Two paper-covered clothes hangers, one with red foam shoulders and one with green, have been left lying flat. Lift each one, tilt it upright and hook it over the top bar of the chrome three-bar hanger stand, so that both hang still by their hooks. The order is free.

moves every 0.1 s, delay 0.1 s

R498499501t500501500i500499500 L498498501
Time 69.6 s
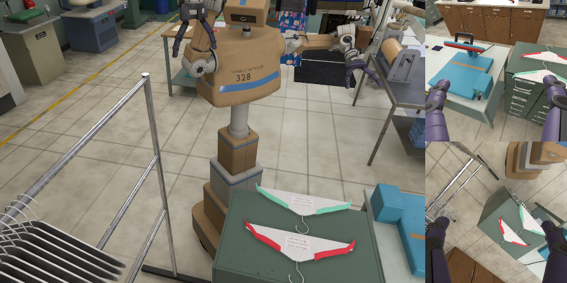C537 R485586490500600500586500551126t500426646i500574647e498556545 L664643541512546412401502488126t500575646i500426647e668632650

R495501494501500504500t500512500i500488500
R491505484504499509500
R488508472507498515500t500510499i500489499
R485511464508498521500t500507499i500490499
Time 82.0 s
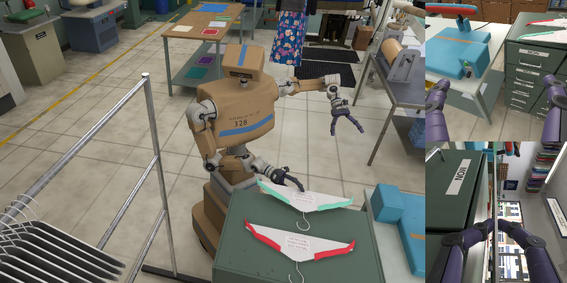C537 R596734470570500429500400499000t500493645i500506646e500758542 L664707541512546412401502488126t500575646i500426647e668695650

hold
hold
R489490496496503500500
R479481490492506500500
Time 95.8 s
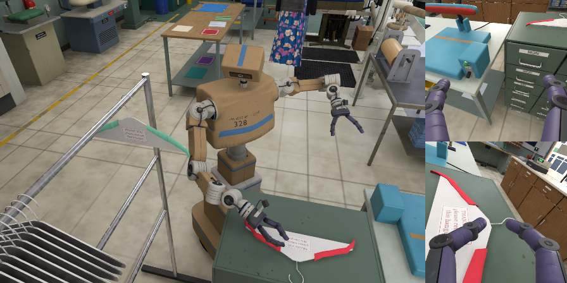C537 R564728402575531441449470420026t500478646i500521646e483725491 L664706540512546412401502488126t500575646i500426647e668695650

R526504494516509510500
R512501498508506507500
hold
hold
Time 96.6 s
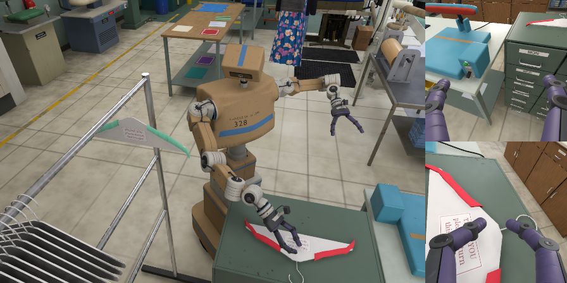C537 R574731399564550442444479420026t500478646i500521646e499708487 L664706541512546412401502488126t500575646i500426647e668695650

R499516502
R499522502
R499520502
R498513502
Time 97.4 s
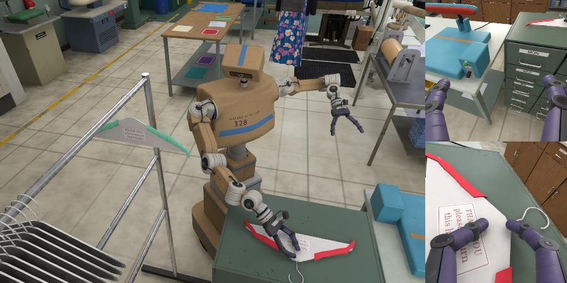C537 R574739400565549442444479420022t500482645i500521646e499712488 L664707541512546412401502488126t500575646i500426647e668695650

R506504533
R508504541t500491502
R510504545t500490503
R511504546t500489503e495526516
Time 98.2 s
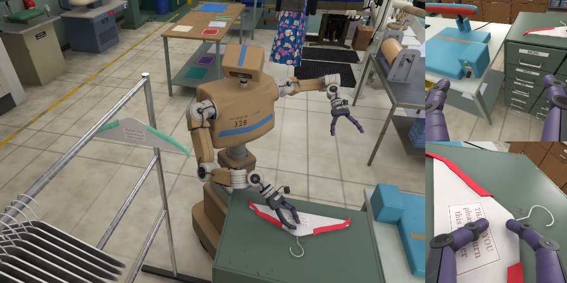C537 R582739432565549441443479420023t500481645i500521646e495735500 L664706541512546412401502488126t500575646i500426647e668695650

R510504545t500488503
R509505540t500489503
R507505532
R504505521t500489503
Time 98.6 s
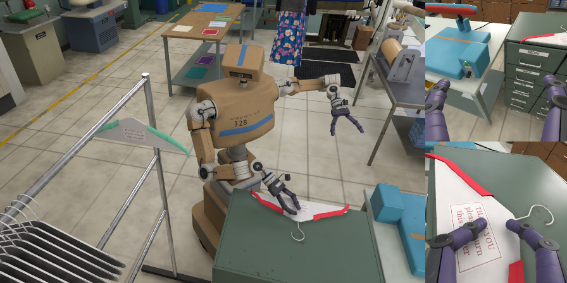C537 R586739449565549442443480420025t500479646i500521646e496741506 L664706541512546412401502488126t500575646i500426647e668695650

hold
R500505504
Rt500489502
Rt500488502
R500505506
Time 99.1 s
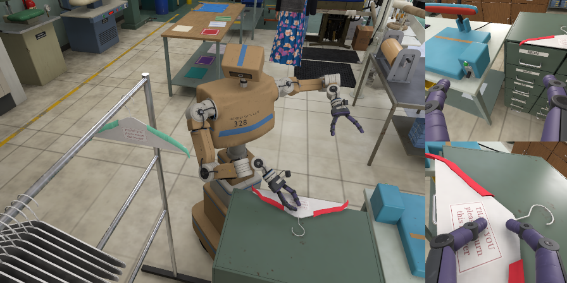C537 R587739452565549442443480420025t500480646i500521646e496743508 L664706541512546412401502488126t500575646i500426647e668695650

R502505515
R502505516
R501505510
hold
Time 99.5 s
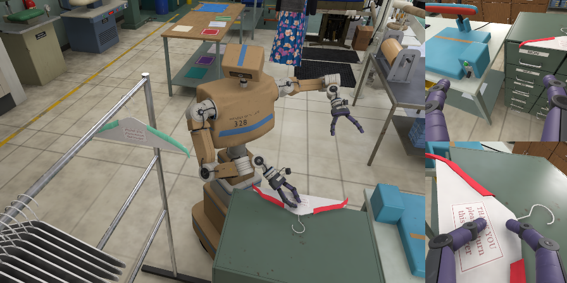C537 R588739457565549442443480420026t500478646i500521646e496744509 L664706541512546412401502488126t500575646i500426647e668695650

hold
hold
hold
R499503501t500491502
R499501500
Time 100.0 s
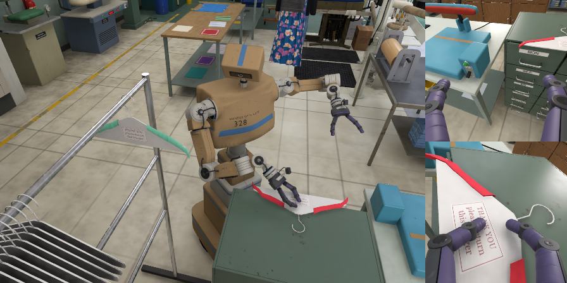C537 R588739457565549442443480420027t500477646i500521646e496744509 L664706541512546412401502488126t500575646i500426647e668695650

R499499500
R499497501t500492502
R499494501t500495502
R498490501t500498501
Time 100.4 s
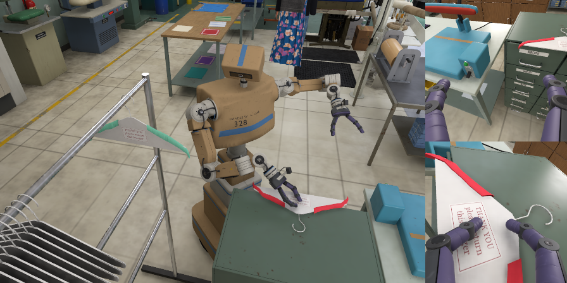C537 R589739457564550442444480420033t500472647i500521646e498744510 L664707541512546412401502488126t500575646i500426647e668695650

R498486500t500504499
R498485500t500508498
R499489501
Rt500504499
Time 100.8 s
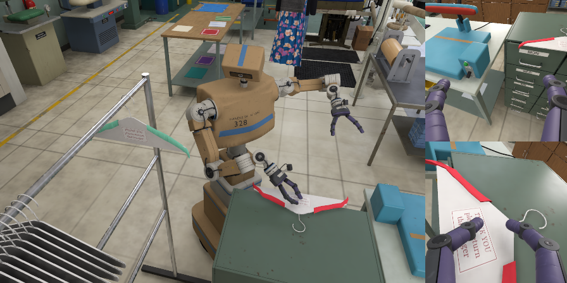C537 R589734457564550442444479420029t500476647i500521646e502743511 L664706541512546412401502488126t500575646i500426647e668695650

R498498500
hold
Rt500501500
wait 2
R498498500
hold
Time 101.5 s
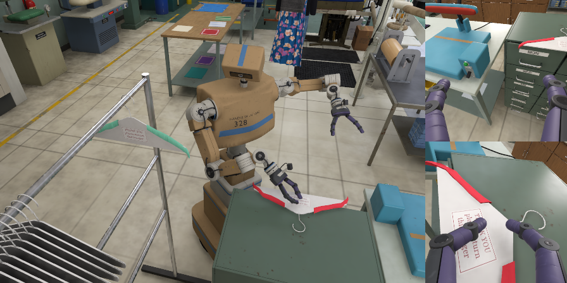C537 R589733457564550442444479420026t500479646i500521646e503743512 L664706541512546412401502488126t500575646i500426647e668695650

hold
hold
R498496504494495498500t500490500i500510500e486500493
R498493507487489497500e471502490
R497491512481484497500e459503489
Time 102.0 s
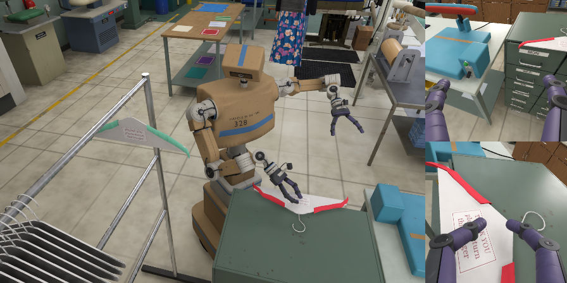C537 R589733457566548442446477419029t500477646i500523646e501743511 L664707541512546412401502488126t500575646i500426647e668695650

R497490517475481497500e454504492
R498492521471481499500e458507499
R501494523469485500500e469509507
R504496526467490502500
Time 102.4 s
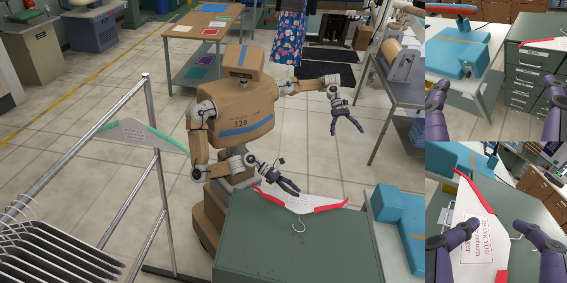C537 R589729464581527448465450420046t500469646i500531646e484745508 L664706541512546412401502488126t500575646i500426647e668695650

R504498527466495505500
R503500526467500508500
R502502525467504512500
R499504522470507516500
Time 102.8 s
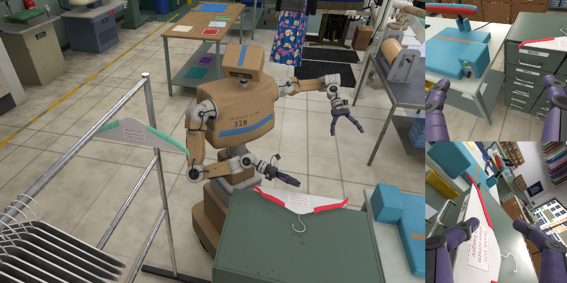C537 R591728475584509447477417450046t500469646i500531646e480750514 L664706541512546412401502488126t500575646i500426647e668695650

R497507520473508518500
R496507514478508517500
R495506509484507515500
R496503504492505509500
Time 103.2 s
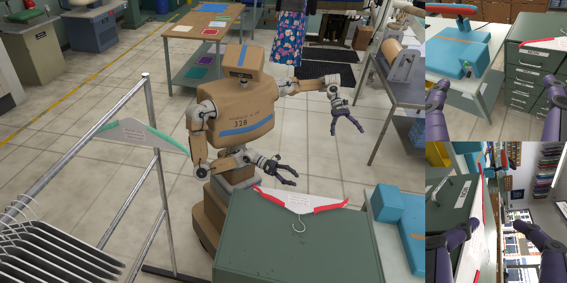C537 R590730482577505437497401488046t500469646i500531646e487755525 L664707541512546412401502488126t500575646i500426647e668695650

hold
hold
hold
R500518497498502498500t500505500i500496500
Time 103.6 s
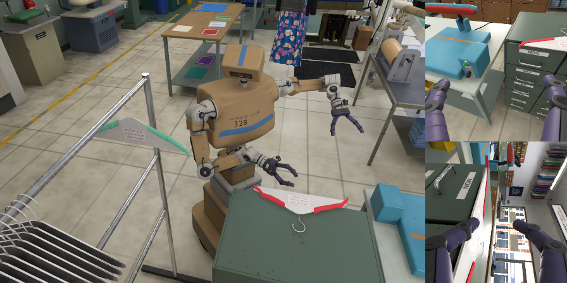C537 R589732483574507433505400495046t500469646i500531646e490756528 L664707541512546412401502488126t500575646i500426647e668695650

R502534493496504496500
R504531485496504496500t500505500i500496500
R505517479498503497500t500505500i500496500
R504508477499501499500t500505500i500496500
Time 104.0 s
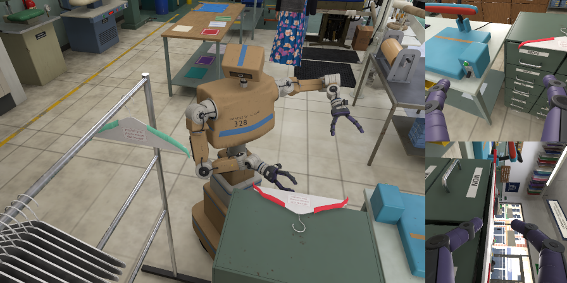C537 R591742480571501430501400499038t500473646i500528646e488757530 L664707541512546412401502488126t500575646i500426647e668695650

R502502483t500505500i500496500e502494486
R500499491t500505500i500496500
R499498497t500505500i500496500
Rt500505500i500496500
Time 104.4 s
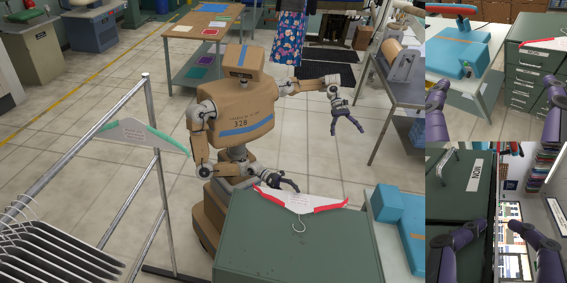C537 R592744472571500429500400500027t500480646i500523646e488756526 L664707541512546412401502488126t500575646i500426647e668695650

Rt500505500i500496500
Rt500505500i500496500
Rt500505500i500496500
Rt500505500i500496500
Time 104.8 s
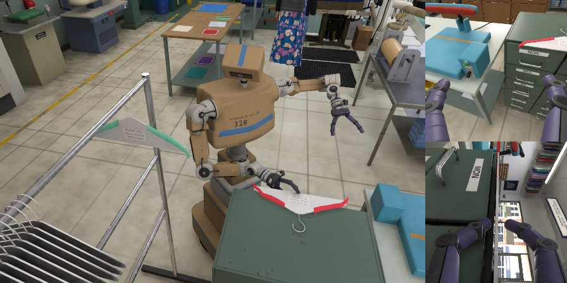C537 R592744472571500429500400500016t500486646i500519646e488756526 L664707541512546412401502488126t500575646i500426647e668695650

Rt500505500i500496500
Rt500505500i500496500
Rt500505500i500496500
Ri500496501
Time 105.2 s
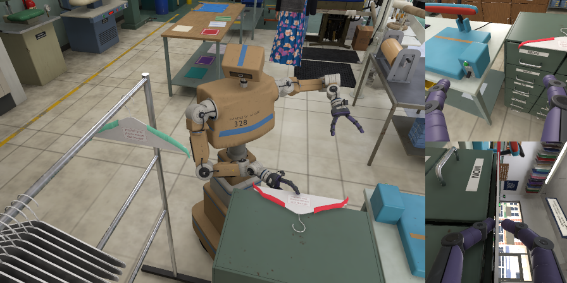C537 R592744472571500429500400500006t500492646i500514646e488756526 L664707541512546412401502488126t500575646i500426647e668695650

Ri500496500
Rt500502499i500499499
R499497500t500513493i500482491
R499491500t500524485i500467480
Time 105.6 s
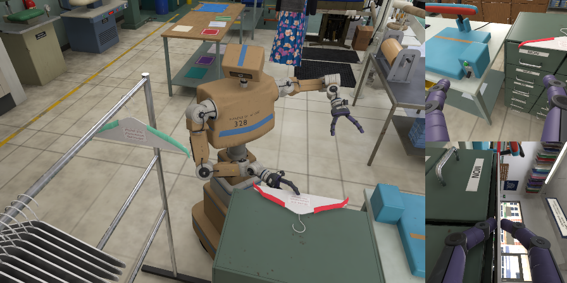C537 R592744472571500429500400500001t500494646i500512647e488756526 L664707541512546412401502488126t500575646i500426647e668695650

R498483499t500530479i500458470
R497474498i500459470
R497470496
R498479497
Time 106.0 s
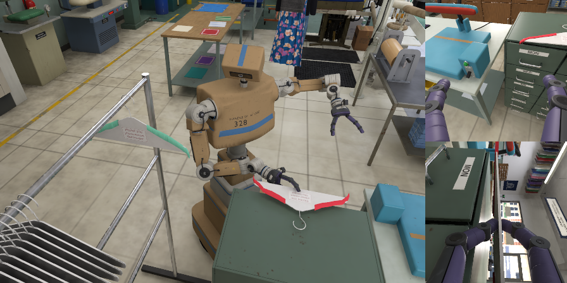C537 R592736471571500429500400500000t500497645i500510645e489755524 L664707541512546412401502488126t500575646i500426647e668695650

R499491499
hold
hold
R488490500496503500500
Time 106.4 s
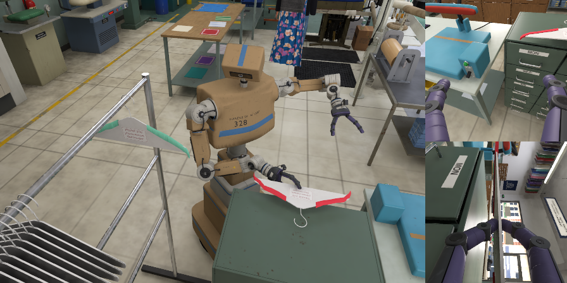C537 R592733471571500429500400500000t500497645i500510645e490754523 L664707541512546412401502488126t500575646i500426647e668695650

R477481499492507500500
R468475497488510501500
R463471495486512502500
R461471494486514504500
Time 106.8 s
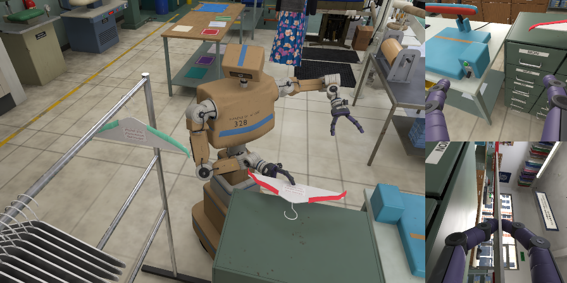C537 R582725469563491423502401513000t500497645i500510645e489755524 L664706541512546412401502488126t500575646i500426647e668695650

R463474494487515504500e502501504
R465477493488516505500
R466478492489516506500
R468480492490517507500e511505515
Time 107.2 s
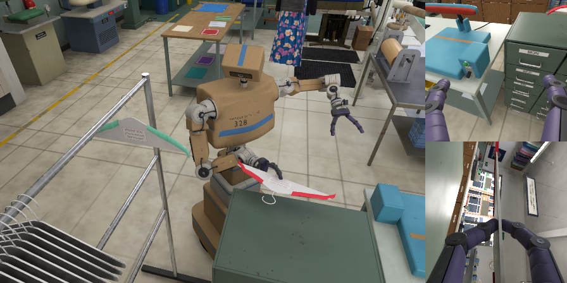C537 R567714466547481414514405529000t500497645i500510645e488756526 L664706541512546412401502488126t500575646i500426647e668695650

R469481492491517507500e513505519
R470482493492517507500e514504520
R471483493492517507500e514502514
R472484492493517508500e515500510
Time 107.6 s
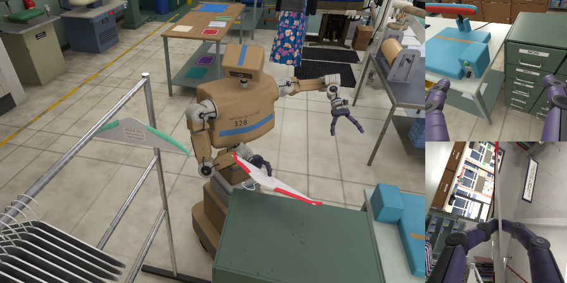C537 R554707463529474408531412535000t500497645i500510645e492757532 L664706541512546412401502488126t500575646i500426647e668695650

R473484491494517508500e516499511
R474484491495517508500e516498507
R474485492495517508500e514496501
R474485491496518508500e515496503
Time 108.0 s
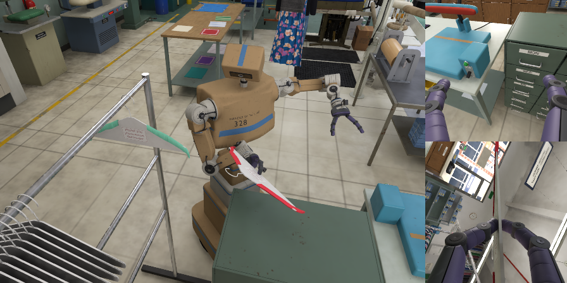C537 R543700459509468406551420532000t500497645i500510645e498757537 L664707541512546412401502488126t500575646i500426647e668695650

R474486491496518508500e516495503
R474486491497518509500
R475486491498517509500
R475486490498517508500
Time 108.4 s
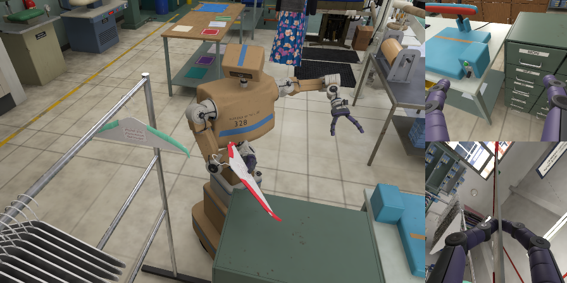C537 R532694455489463408567429520000t500497645i500510645e503756537 L664707541512546412401502488126t500575646i500426647e668695650

R475486490498518508500
R475487490499518508500
R476487490500518508500e511491489
R476487490500518508500e512491491
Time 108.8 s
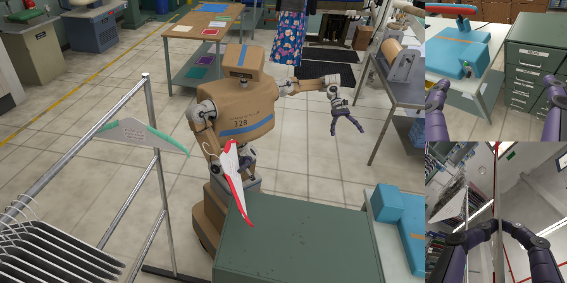C537 R521689450471459414579438503000t500497645i500510645e507753531 L664707541512546412401502488126t500575646i500426647e668695650

R475488489500518507500t500528481e511491491
R475488489501518507500e513490492
R476489489501517507500e512489491
R476489489502518507500
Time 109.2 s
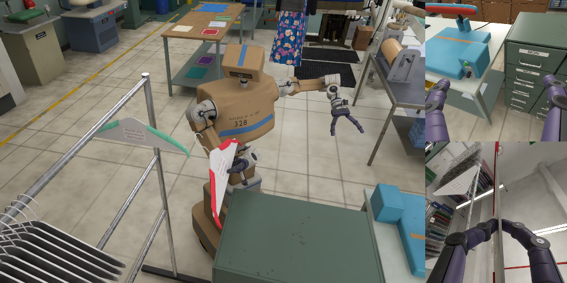C537 R511684445454456423583448480000t500497645i500510645e511749527 L664707541512546412401502488126t500575646i500426647e668695650

R475490488502518507500
R474490488502518507500
R474491488503518506500e505486482
R474491488503518506500e508485485
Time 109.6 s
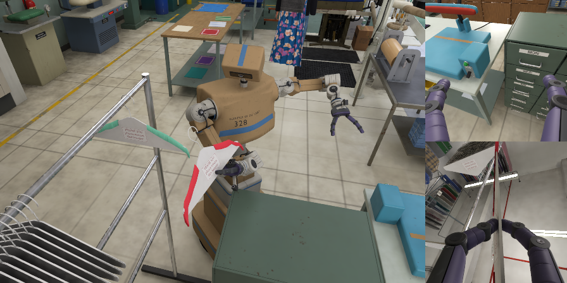C537 R501680440440452436580457457000t500497645i500510645e513744520 L664707541512546412401502488126t500575646i500426647e668695650

R473492488504518506500
R472493488504518505500
R470494487504518505500e503481482
R468494486505517505500e501481482
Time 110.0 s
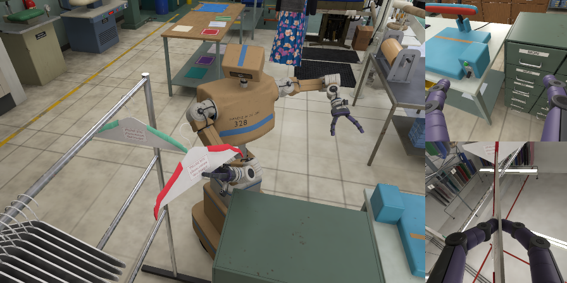C537 R489677435429449452568467435000t500497645i500510645e515737513 L664706541512546412401502488126t500575646i500426647e668695650

R466495487505517505500e496481479
R463496487505518505500e494479479
R460496487506518505500e494478479
R457497487508517504500
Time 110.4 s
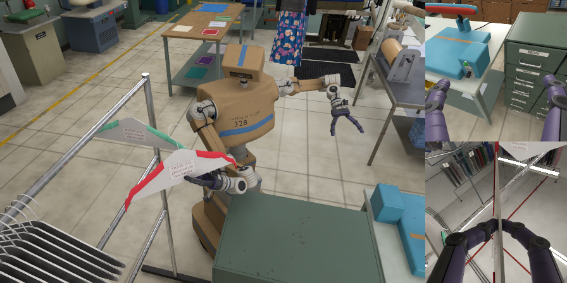C537 R475675429422446468550477417000t500497645i500510645e514729504 L664706541512546412401502488126t500575646i500426647e668695650

R455498489509517503500
R452499492509517502500
R451500494509516501500t500527482i500459469
R447500497510516500500
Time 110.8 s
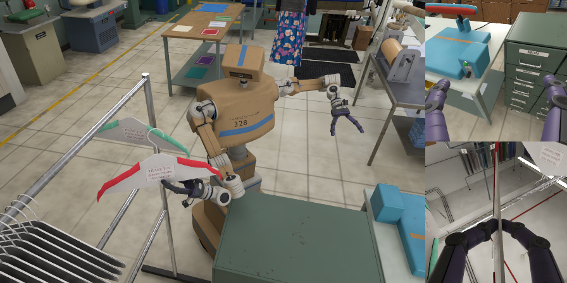C537 R456675425418445482528490405000t500497645i500510645e508720495 L664706541512546412401502488126t500575646i500426647e668695650

R449501499510516499500
R456501501508514498500
R466501502507510498500
R481500503504505499500
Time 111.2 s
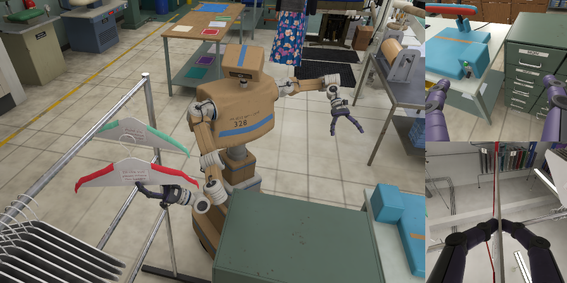C537 R436676424415447494506502400000t500497645i500510645e498709487 L664706541512546412401502488126t500575646i500426647e668695650

hold
hold
hold
hold
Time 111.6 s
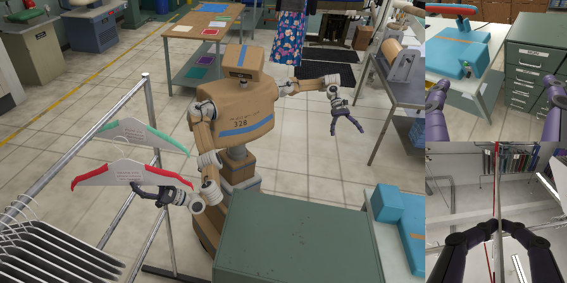C537 R433676425415448495503505400000t500497645i500510645e495708486 L664706541512546412401502488126t500575646i500426647e668695650

hold
R499499504
hold
hold
hold
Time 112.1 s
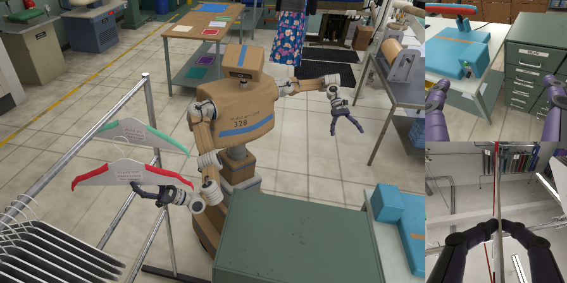C537 R433677425415448494504505400000t500497645i500510645e496708486 L664706541512546412401502488126t500575646i500426647e668695650

R488498502
R477498501
R467498501
R461498501
R460496501
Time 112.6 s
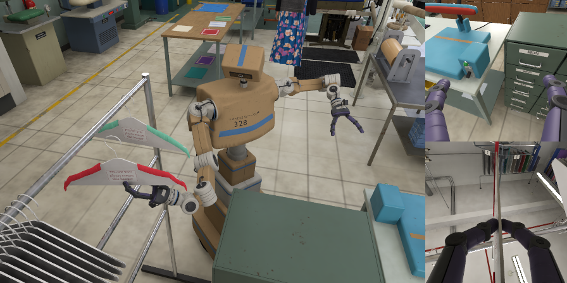C537 R425676425415448495503505400000t500497645i500510645e491709485 L664706541512546412401502488126t500575646i500426647e668695650

R462493501
R468486501
R475479502
R484474502
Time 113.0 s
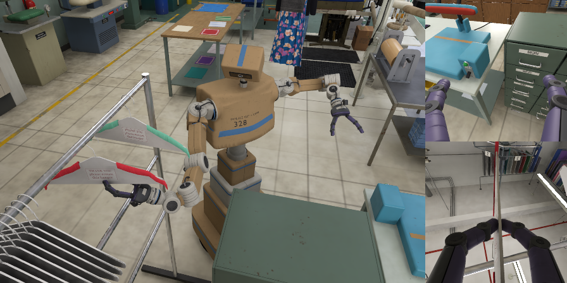C537 R409673424415448495503505400000t500497645i500510645e481708484 L664706541512546412401502488126t500575646i500426647e668695650

R491470502
R498470502
R503472502
R509478502500500501500
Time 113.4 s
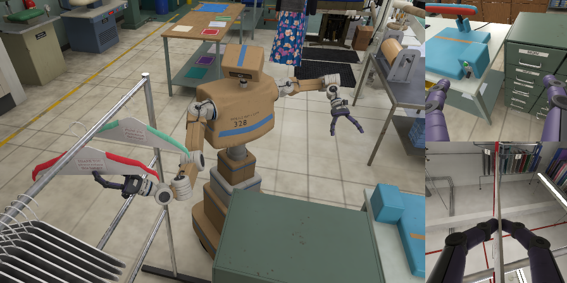C537 R405662424415448495503505400000t500497645i500510645e478704483 L664706540512546412401502488126t500575646i500426647e668695650

R514483502
R517490502
R518496502
R515503503
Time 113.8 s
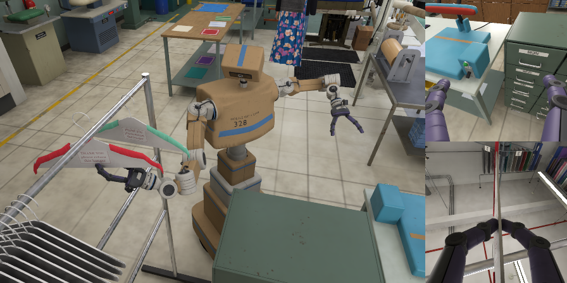C537 R410655424415448494504505400000t500497645i500510645e480701483 L664706540512546412401502488126t500575646i500426647e668695650

R512508502
R509511502
R507512503
R506513503
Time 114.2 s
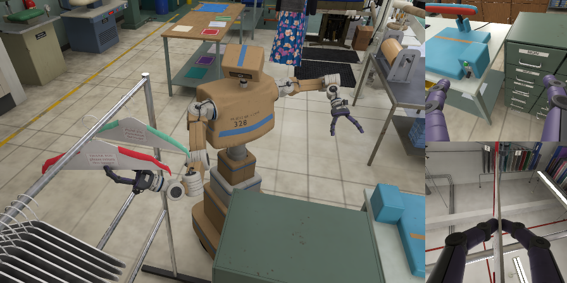C537 R416659424415447494504505400000t500497645i500510645e484703483 L664706541512546412401502488126t500575646i500426647e668695650

R503512502
R501510502
R500507502
hold
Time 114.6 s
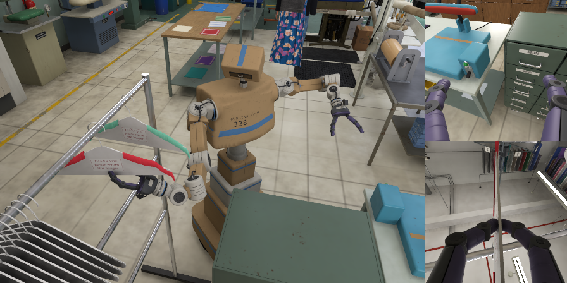C537 R418664424415447494503505400000t500497645i500510645e485706484 L664706541512546412401502488126t500575646i500426647e668695650

R499500503
R499499503
hold
Rt500521487i500466478
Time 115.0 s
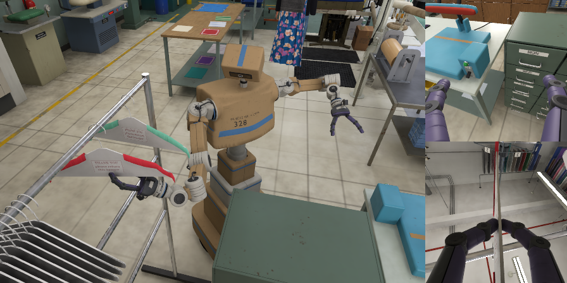C537 R418666424415447495503505400000t500497645i500510645e485706484 L664706541512546412401502488126t500575646i500426647e668695650

R500499502t500507496i500487494
R502499502t500499500i500501500
R502499502t500497500i500503500
R502499503t500496500i500505500
R502500503t500479500i500517500
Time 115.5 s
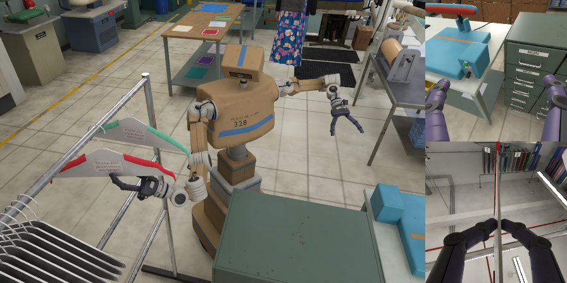C537 R419666424415447495503505400001t500494645i500512646e486706484 L664706541512546412401502488126t500575646i500426647e668695650

R502501502t500474500i500522500
R504505502t500481500i500514500
R508511502t500492500i500506500
R513517503
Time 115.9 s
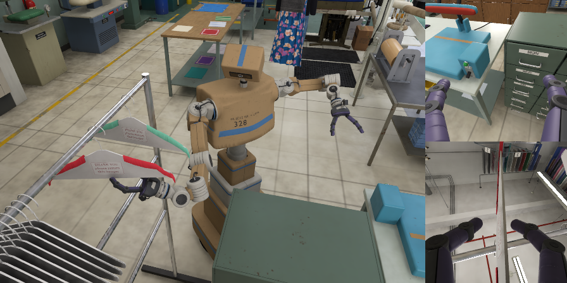C537 R420667424415447495503505400043t500470646i500530646e487706484 L664706541512546412401502488126t500575646i500426647e668695650

R517521506
R522521512
R527518518e521528514
R530516522e525532519
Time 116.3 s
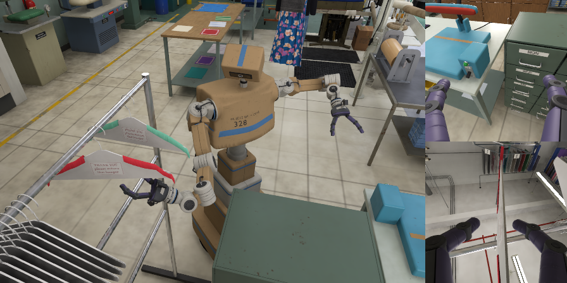C537 R428676426415447494504505400045t500469646i500531646e492712486 L664706541512546412401502488126t500575646i500426647e668695650

R531516525e526531522
R531516525e525524522
R529515524e525518521
R524512520
